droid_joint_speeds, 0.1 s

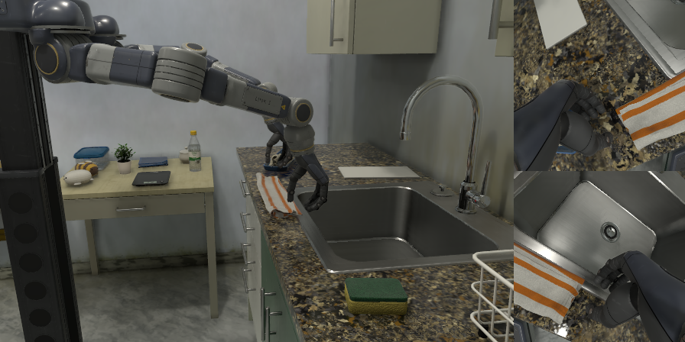R joints 30 83 -107 54 92 -57 28, 610 -208 964, -39 10 -92, 92 -1 -39, 32, tips 15 23 124, 21 71 125, 4 70 125, -13 71 122, -28 73 109. L joints 26 86 -114 54 99 -54 30, 612 185 966, -39 -9 -92, -92 0 39, 32, tips 15 -24 125, 21 -70 125, 4 -70 125, -12 -71 121, -28 -73 109. Torso joints 705. Base. Camera 374 -1207 1334, 12 95 -27, 99 -13 -1

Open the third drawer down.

[0.35, 0.37, -0.14, 0.88, -0.54, 0.41, 0.76, 0.66, 0.000, 0.000, 0.000, 0.000, 0.000, 0.000, 0.000, 0.000, 0.000, 0.000, 0.000, 0.000, 0.000, 0.000, 0.000, 0.25, 0.46, -0.24, 0.79, -0.36, 0.48, 0.71, 0.66, 0.000, 0.000, 0.000, 0.000, 0.000, 0.000, 0.000, 0.000, 0.000, 0.000, 0.000, 0.000, 0.000, 0.000, 0.000, -0.032, 0.000, 0.000, 0.00]
